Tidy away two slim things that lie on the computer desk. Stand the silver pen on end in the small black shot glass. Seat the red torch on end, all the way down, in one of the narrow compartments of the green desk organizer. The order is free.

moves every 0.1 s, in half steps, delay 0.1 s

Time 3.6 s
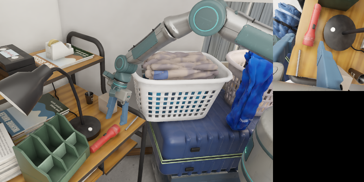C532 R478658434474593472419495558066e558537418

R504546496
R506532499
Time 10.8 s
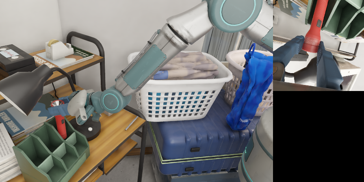C532 R433617394412541523474499403043e554520377

R504526500
R504518502
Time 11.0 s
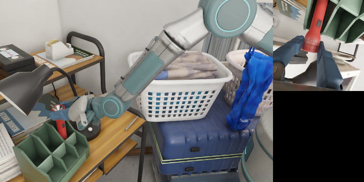C532 R433621394412541523475499403043e553522377

R504512502
R504506500
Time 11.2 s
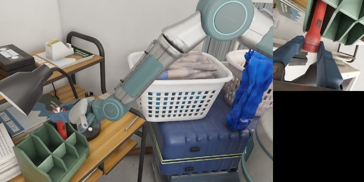C532 R432622395412541523475499403043e553524377

R504504498500498500500
hold
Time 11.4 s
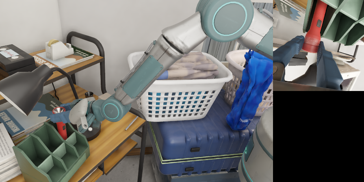C532 R433622395411541523475500403043e553524377

hold
R502502500500500500520
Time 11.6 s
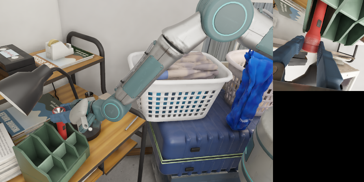C532 R432622395411541522475500403043e553524377

R504498500
R504498500
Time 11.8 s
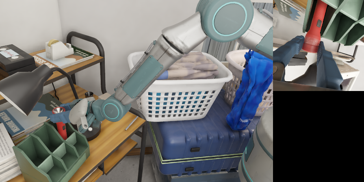C532 R432622395412541523475500403046e553524377

hold
R504496496
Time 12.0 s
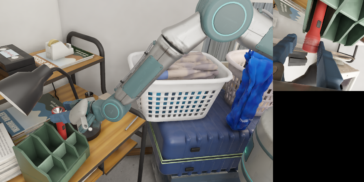C532 R432622395411541522475500403063e553524377

R511494491
R525488486
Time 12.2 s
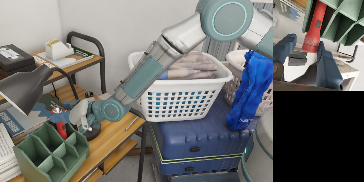C532 R433622394411541522475500403063e553523376

R542480484
R552476485
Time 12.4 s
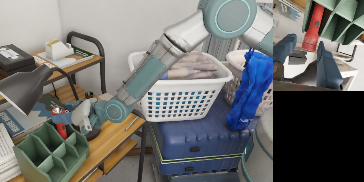C532 R437620392411541522475500403063e555520375

R558476485
R558478485
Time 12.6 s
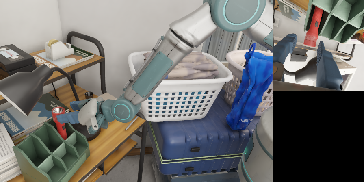C532 R443618390411541522475500403063e557515374

R553478487
R535484493
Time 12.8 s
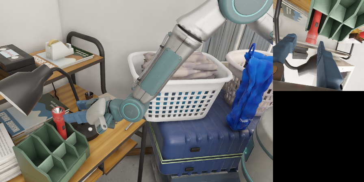C532 R449616388411540522475500403063e560511373

hold
hold
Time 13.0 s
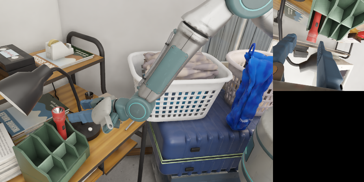C532 R451615388411541522475500403063e560509373

hold
hold
